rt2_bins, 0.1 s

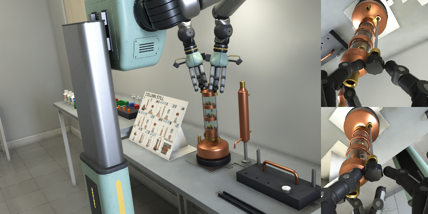R 422 -41 365, -19 10 -98, -62 -78 5, 29, tips 0 -26 144, 23 80 144, 0 21 146, -23 81 144. L 422 53 364, 14 -16 -98, 64 77 -4, 29, tips 0 25 145, 23 -82 144, 0 -22 146, -23 -80 144. Base. Camera -519 -1119 674, 50 83 -26, 83 -54 -11

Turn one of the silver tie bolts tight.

0 128 128 128 129 127 129 194 128 128 128 128 131 126 128 129 128 128 130 126 128 128 128 128 128 128 198 128 128 128 128 127 127 128 128 129 128 127 127 128 128 128
